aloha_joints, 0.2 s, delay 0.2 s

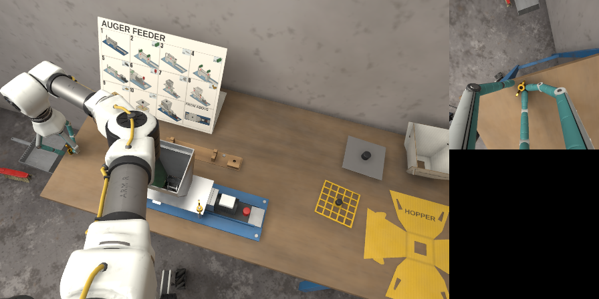R joints 67 2 -86 54 -111 79 -61, 559 116 18, 0 0 -100, 40 -92 0, 21, tips 0 -31 199, 8 6 200, -7 6 199. Torso joints 451. Base. Camera 72 -327 933, 46 -6 -89, -5 -100 4
[1.170, 0.032, -1.501, 0.936, -1.935, 1.377, -1.060, 0.12, 0.000, -0.031, 0.199, 0.008, 0.006, 0.200, -0.007, 0.006, 0.199, 0.451, 0.000, 0.000, 0.000]

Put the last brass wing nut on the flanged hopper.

[1.163, 0.038, -1.503, 0.930, -1.937, 1.367, -1.070, 0.13, 0.000, -0.031, 0.199, 0.009, 0.006, 0.200, -0.009, 0.005, 0.200, 0.451, 0.000, 0.000, 0.000]
